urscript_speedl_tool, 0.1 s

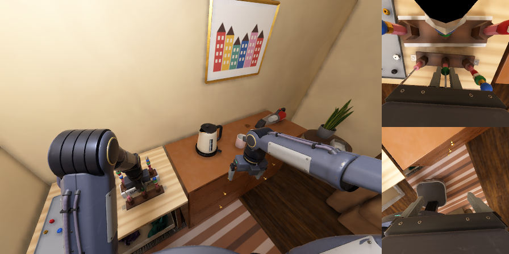R 232 506 318, 0 100 0, 100 0 5, 110. L -262 674 351, 1 100 0, 89 0 45, 20. Base. Camera 1568, 0 60 80, 100 0 0

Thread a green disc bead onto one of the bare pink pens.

speedl(in_tool([0.000, 0.000, 0.000, 0.00, 0.00, 0.00]), a=5) # right
rq_move(0) # right
speedl(in_tool([0.000, 0.000, 0.000, 0.00, 0.00, 0.00]), a=5) # left
rq_move(174) # left
set_base([0.000, 0.000, 0.00])
